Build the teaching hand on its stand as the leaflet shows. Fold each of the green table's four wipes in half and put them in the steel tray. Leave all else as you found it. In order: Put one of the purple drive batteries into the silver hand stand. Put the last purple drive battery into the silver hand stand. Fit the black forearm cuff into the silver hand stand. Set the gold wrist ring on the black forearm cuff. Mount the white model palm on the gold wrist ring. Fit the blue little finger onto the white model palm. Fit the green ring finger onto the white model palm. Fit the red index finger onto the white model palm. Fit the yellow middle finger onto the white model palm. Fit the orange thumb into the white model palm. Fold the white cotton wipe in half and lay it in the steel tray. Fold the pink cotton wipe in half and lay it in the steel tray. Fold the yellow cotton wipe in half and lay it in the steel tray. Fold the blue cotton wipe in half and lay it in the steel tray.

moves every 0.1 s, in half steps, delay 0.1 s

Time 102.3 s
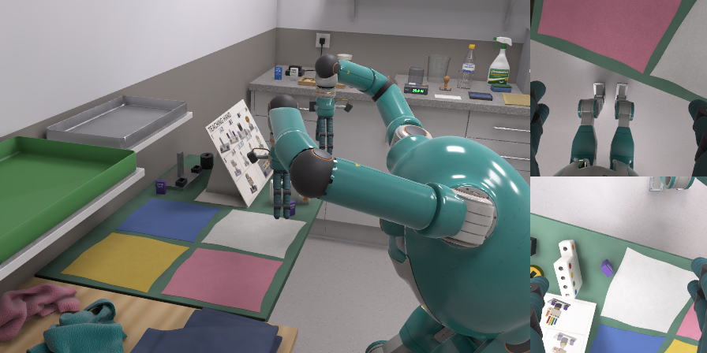C521 R546626661501600499507499400126t500425646i512574647m488574647e598593707 L511636576499600500493500600126t500575645i512426647m488426647e524591504

hold
B500499499
B499495495
B498489490
B497483485
B497479482
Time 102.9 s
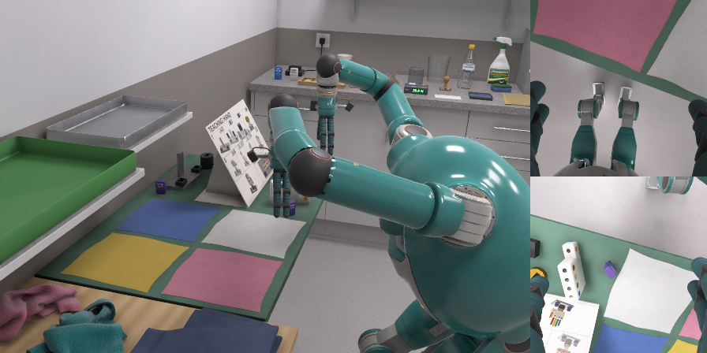C521 R548626665501600500505500400126t500425646i512574647m488574647e602593712 L511636581499600500495500600126t500575645i512426647m488426647e523591511

B496475478
B495472474
B494469471
B494466469
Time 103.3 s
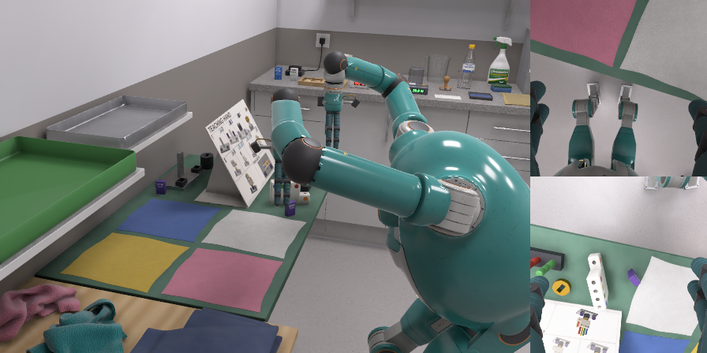C521 R556626682501600499498500400126t500425646i512574647m488574647e615593725 L513636601500600500502500600126t500575645i512426647m488426647e520591531

B494464468
B493464468
B493464467
B493465468
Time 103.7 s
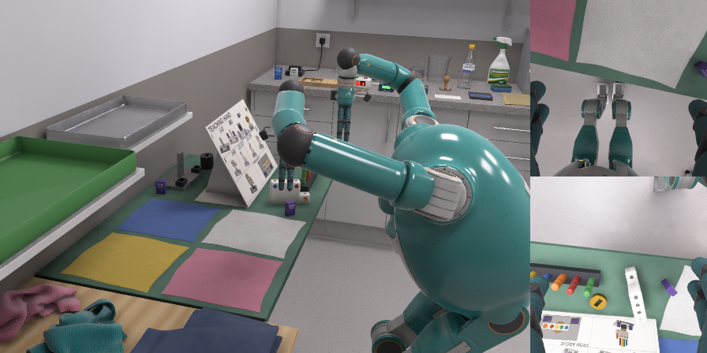C521 R569626703501600499488499401126t500425646i512574647m488574647e632593741 L519636627500600500512500599126t500575645i512426647m488426647e519591557

B494467470
B495469472
B495472474
B496476478
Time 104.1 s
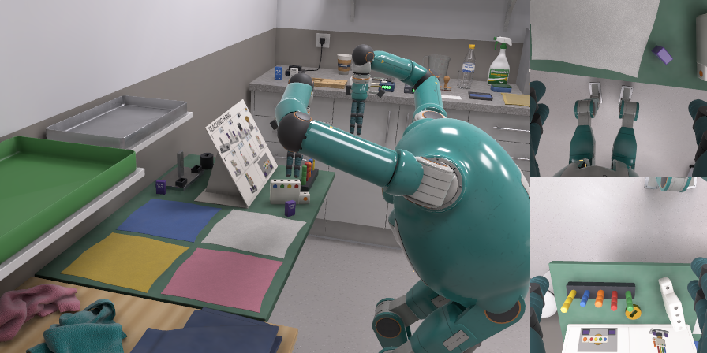C521 R584626722501600499479499402126t500425646i512574647m488574647e649593753 L527636651500600500521500598126t500575645i512426647m488426647e520591580

B497481482
B497486487
B498490492
B499495496
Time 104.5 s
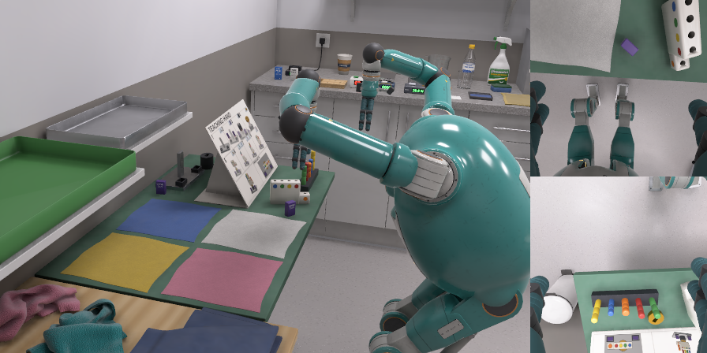C521 R592626732500600499474499403126t500425646i512574647m488574647e658593758 L532636663499600500526500597126t500575645i512426647m488426647e521591591

hold
hold
hold
hold
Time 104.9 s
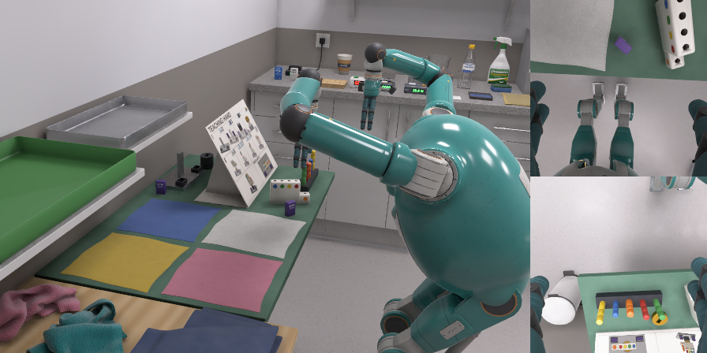C521 R593626732501600499474499404126t500425646i512574647m488574647e658593759 L532636664500600500526500597126t500575645i512426647m488426647e521591591

hold
hold
hold
L500500488500498500500
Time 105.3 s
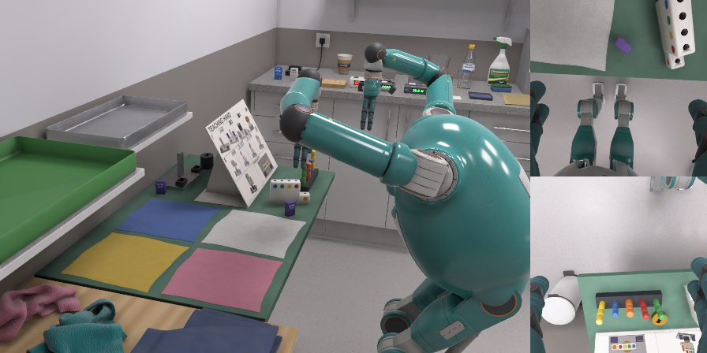C521 R593626732501600499474499404126t500425646i512574647m488574647e658593759 L532636664500600500526500597126t500575645i512426647m488426647e521591591

L500498474500496500500
L500496457500492500500
L500494442500490500500
L500494431500488500500
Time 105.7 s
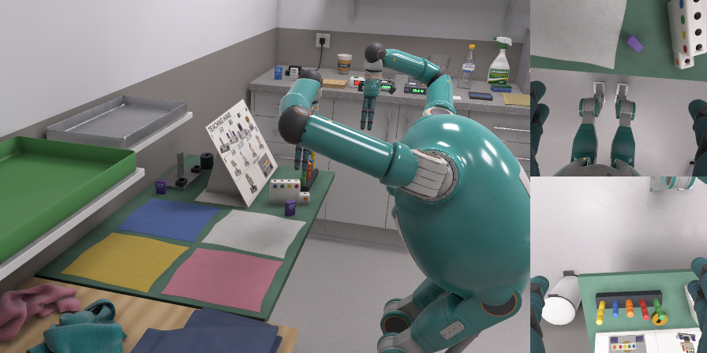C521 R593626732501600499474499404126t500425646i512574647m488574647e658593759 L532635655499600501521500598126t500575645i512426647m488426647e520591582

L500494423498488499500
L501494419498488499500
L501494419500486500500
L501494419500486500500
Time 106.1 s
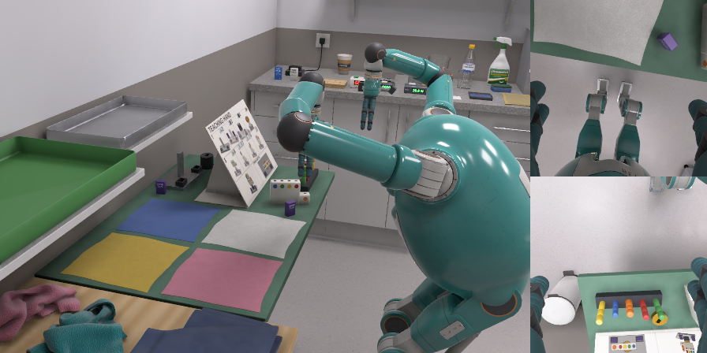C521 R593626732501600499474499404126t500425646i512574647m488574647e658593759 L532634638499600501511499599126t500575645i512426647m488426647e520590565

L501494419498486499500e515494419
L501494419498486499500e521492421
L499494421498488499500
L499494421498488499500
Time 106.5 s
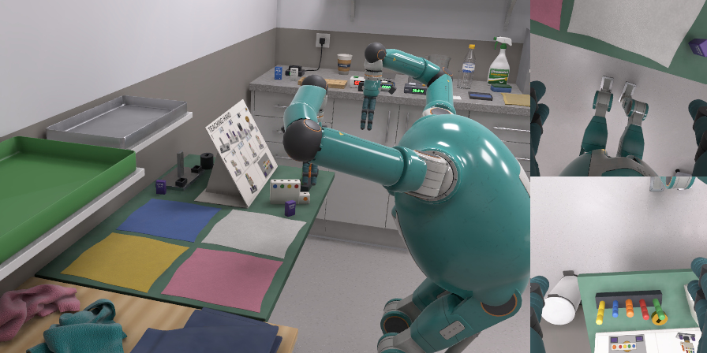C521 R593626732500600499474499404126t500425646i512574647m488574647e658593759 L532633620499600501501499600126t500575645i512426647m488426647e524590547

L501494422498486499500
L499494421500486500500
L501494419500486500500
L501494419498488499500
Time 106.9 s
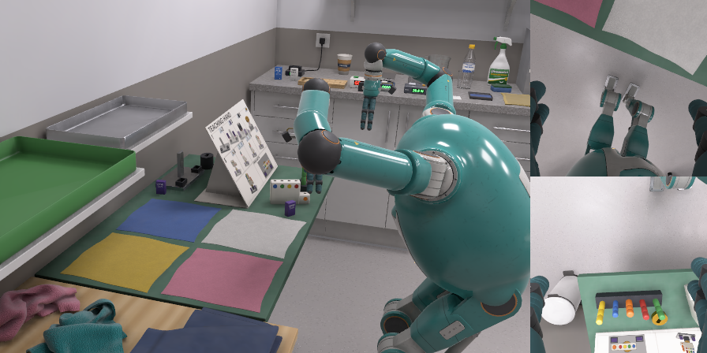C521 R593626732500600499474499404126t500425646i512574647m488574647e658593759 L532632602499600501491499600126t500575645i512426647m488426647e533591529

L499492421498488499500
L499492421500486500500
L501494422500486500500
L501496429497488501500
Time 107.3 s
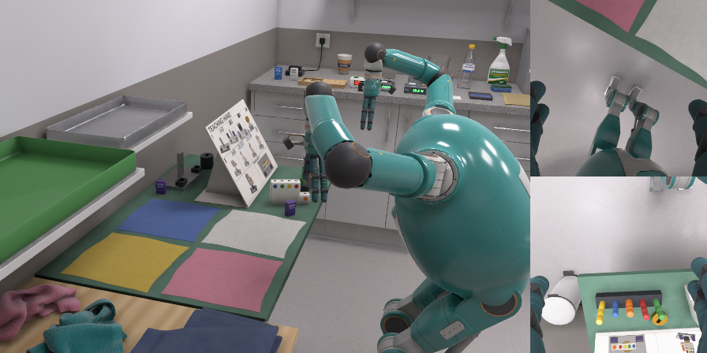C521 R593626732500600499474499404126t500425646i512574647m488574647e658593759 L532630585499600501481499598126t500575645i512426647m488426647e546591514

L500496438497490501500
L499496454500492500500
L499496468
L501498484498498499500
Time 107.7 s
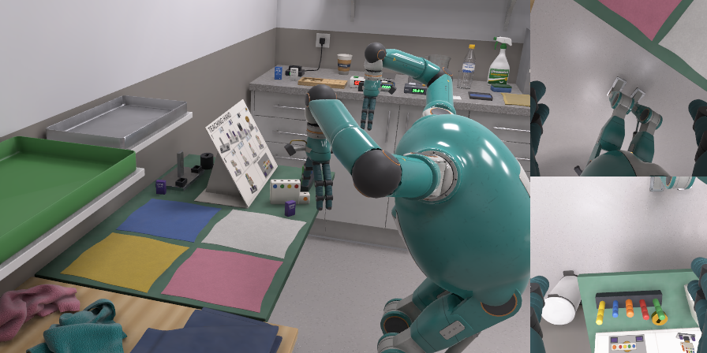C521 R593626732500600499474499404126t500425646i512574647m488574647e658593759 L532629574499600501475499597126t500575645i512426647m488426647e557591506

L501500496
hold
hold
hold
hold
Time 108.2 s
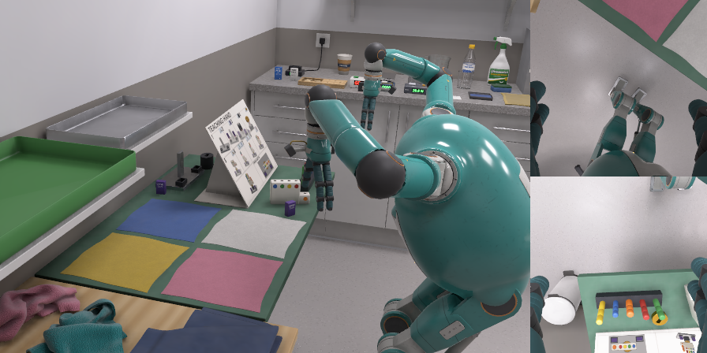C521 R593626732501600499474499404126t500425646i512574647m488574647e658593759 L533629574500600500475500597126t500575645i512426647m488426647e557591506

hold
R497502501499502502500
hold
R497502501497502501500e498508503
R494502501496502502500e499512504
R492504502498502503500e498510503
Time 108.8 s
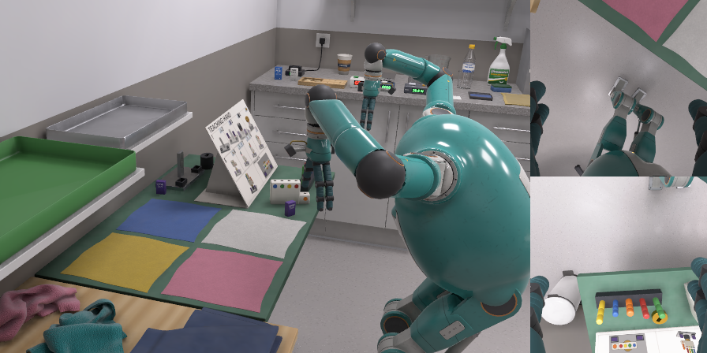C521 R592626732500600498472498404126t500425646i512574647m488574647e658594759 L533629574500600500475500597126t500575645i512426647m488426647e557591506

R492504502498504503500e498510503
R491504499495504504500e498510503
R490504501495504504500e499512504
R489506502495504504500e497514505
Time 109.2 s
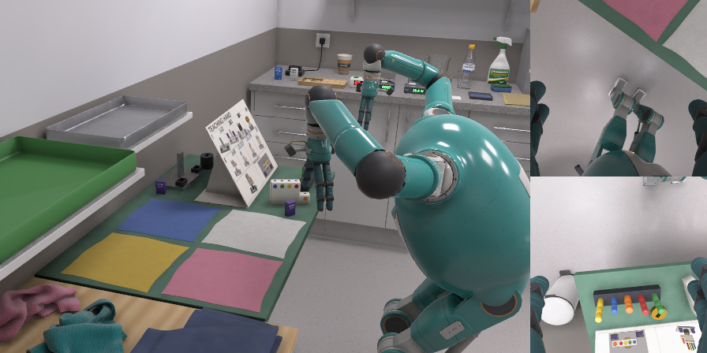C521 R590627732497600495470494405126t500425646i512574647m488574647e657597760 L532629574500600500475500597126t500575645i512426647m488426647e557591506

R487506501492504504500e497516505
R486506500492506504500e497516505
R484506499494506506500e497516505
R481506500494506506500e496518507
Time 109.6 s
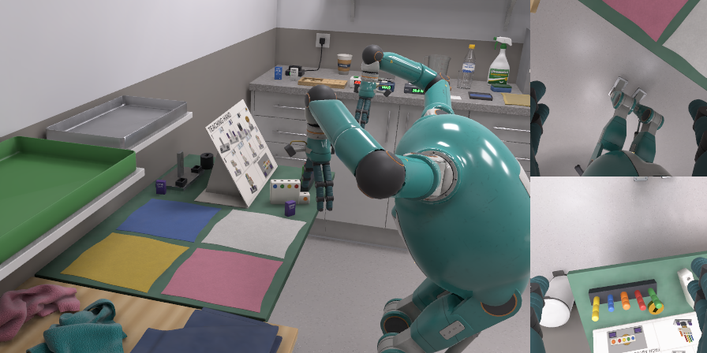C521 R587629732493599490466488407126t500425646i512574647m488574647e656600761 L533629574500600500475500597126t500575645i512426647m488426647e557592506

R480508501491506506500e491520506
R478508500491506506500e493522507
R478508500491506506500e489518505
R477506499492506504500e488518507
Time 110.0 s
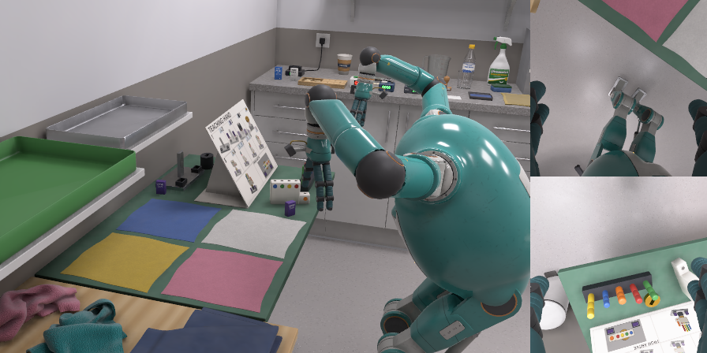C521 R583630732488598484463481409126t500425646i512574647m488574647e654604762 L532629574500600500475500597126t500575645i512426647m488426647e557592506

R475506498491506506500e487516506
R473508497491504506500e486522507
R472510499492504504500e483522508
R471508497492506504500e481520507
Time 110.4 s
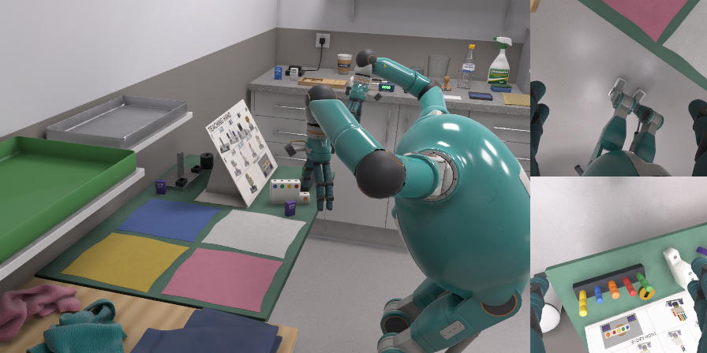C521 R577632732484596478461473412126t500425646i512574647m488574647e651608764 L533629574500600500475500597126t500575645i512426647m488426647e557591506

R471508497494506506500e481522507
R471512497494504506500e480520506
R471512497492502504500e480520506
R469514496493502503500e477522506
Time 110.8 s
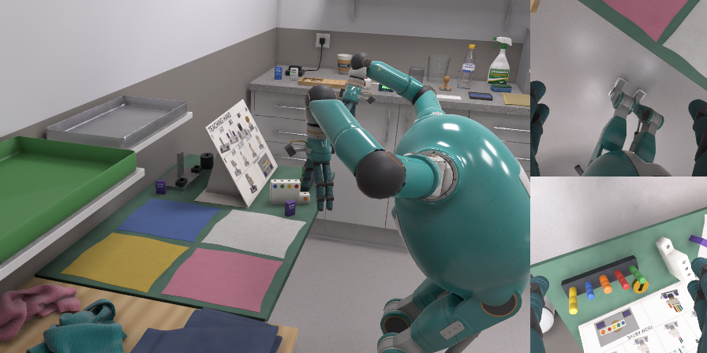C521 R570634731479594474459468415126t500425646i512574647m488574647e646612765 L532629574500600500475500597126t500575645i512426647m488426647e557591506

R467514495495502504500e472524506
R467514492e470522506
R466512490498500503500e468518505
R464512489497498505500e466516504
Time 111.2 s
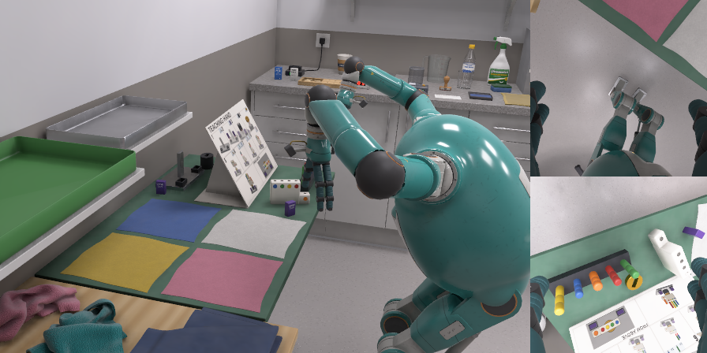C521 R563637730477593471459464416126t500425646i512574647m488574647e639616766 L532629574500600500475500597126t500575645i512426647m488426647e557591506

R464512486e463516505
R460510484498498503500e460512503 Le504498498
R460508481e457508500
R461506479501496503500e455504499
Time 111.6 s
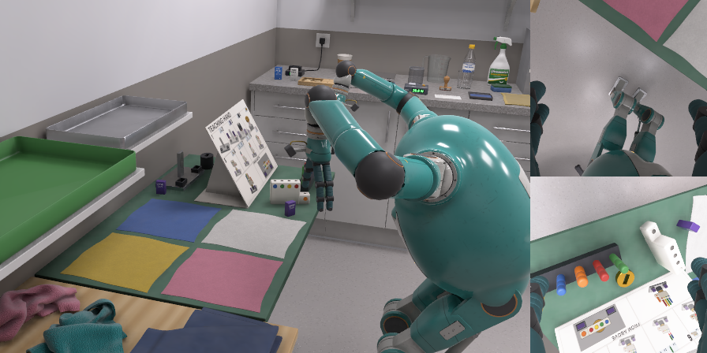C521 R555639726476592469461461417126t500425646i512574647m488574647e631619767 L532629574500600500475500597126t500575645i512426647m488426647e557591506

R461506479e460504500
R462504478503496502500e456500498
R463502476503496502500e459494497
R463500476503496502500e462490496
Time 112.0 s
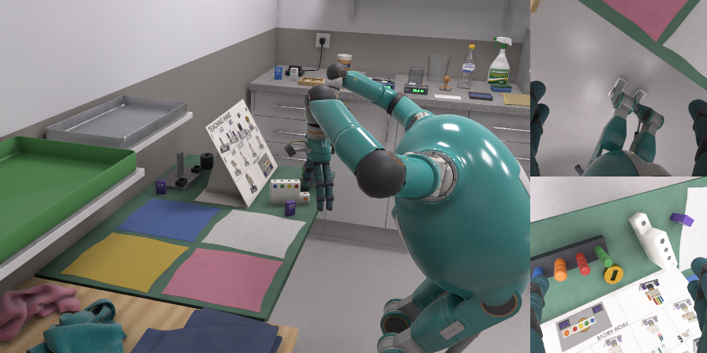C521 R546641721476592470464463415126t500425646i512574647m488574647e621618766 L532629574500600500475500597126t500575645i512426647m488426647e557591506

R465500477505496503500e463488495
R466496475507496504500e459484493
R468496476508496503500e464480493
R471496479508496503500e465480491 Le501504498
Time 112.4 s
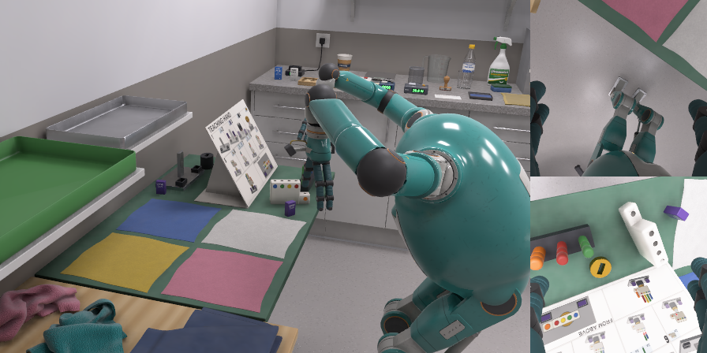C521 R539641716475593473467466412126t500425646i512574647m488574647e612615765 L532630574500600500475500597126t500575645i512426647m488426647e557591506

R470492480508496503500e465476491
R473494480509496501500e465474491
R473488482509496504500e471472490
R477490485511498505500e476470489 Le504494498
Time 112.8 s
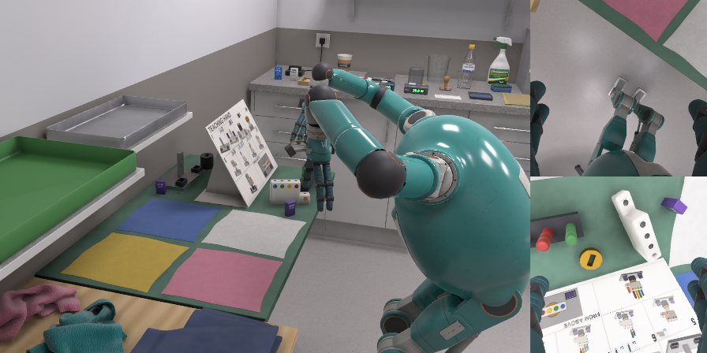C521 R532639712474594479470472409126t500425646i512574647m488574647e605610762 L532629574500600500475500597126t500575645i512426647m488426647e557591506

R478490486511498505500e479468489
R479490489512498503500e479470489
R479488491512498503500e482466488
R482488491512500503500e482470488
